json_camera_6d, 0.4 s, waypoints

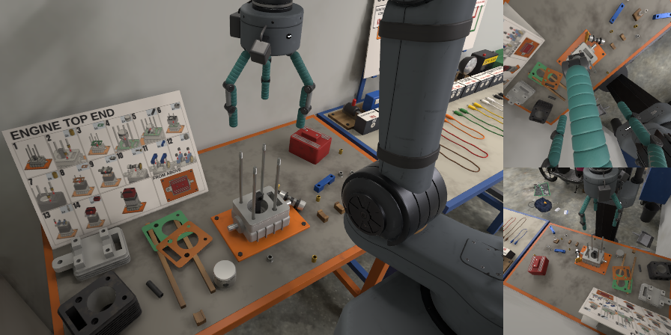R 28 -101 638, -2 76 65, 86 -31 39, 128. Base. Camera 684, 2 -76 -65
{"arm": {"position": [0.028, -0.101, 0.638], "rotation": [-0.502, -0.566, 0.654, 0.865, -0.312, 0.394], "gripper": 0.128}, "base": [0.000, 0.000, 0.000]}

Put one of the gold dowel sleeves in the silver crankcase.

{"arm": {"position": [0.104, -0.115, 0.755], "rotation": [-0.397, -0.593, 0.700, 0.918, -0.248, 0.310], "gripper": 0.128}, "base": [0.000, 0.000, 0.000]}
